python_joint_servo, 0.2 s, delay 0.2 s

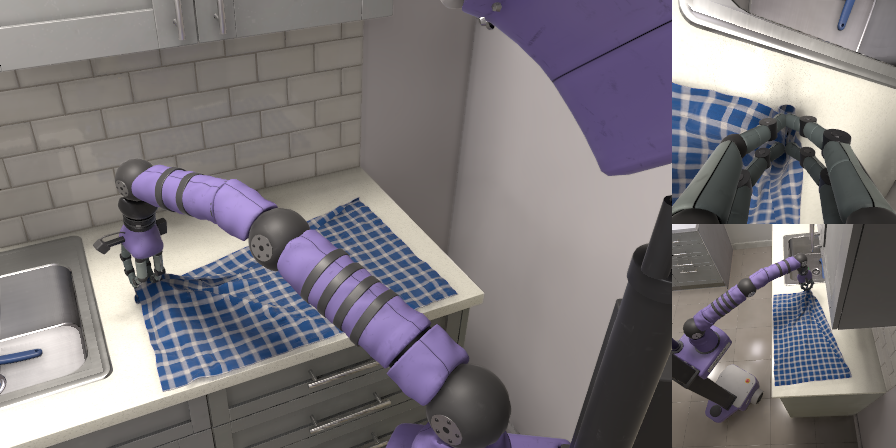R joints 34 65 15 33 -14 73 16, 686 -368 1002, 15 -9 -98, 72 -67 17, 0, tips 19 -3 147, 18 7 148, -18 9 149, -18 -7 149. Torso joints 583. Camera 168 629 1860, 10 -82 -57, -99 -12 0
arm.servo_j([0.602, 1.141, 0.259, 0.572, -0.246, 1.272, 0.286])
arm.gripper.move(0.000)
arm.move_thumb(0.019, -0.003, 0.147)
arm.move_index(0.018, 0.007, 0.148)
arm.move_middle(-0.018, 0.009, 0.149)
arm.move_ring(-0.018, -0.007, 0.149)
torso.move(0.583)

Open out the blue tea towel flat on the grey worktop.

arm.servo_j([0.616, 1.167, 0.242, 0.504, -0.236, 1.139, 0.362])
arm.move_thumb(0.019, 0.013, 0.139)
arm.move_index(0.018, -0.016, 0.135)
arm.move_middle(-0.018, -0.017, 0.135)
arm.move_ring(-0.018, 0.018, 0.135)
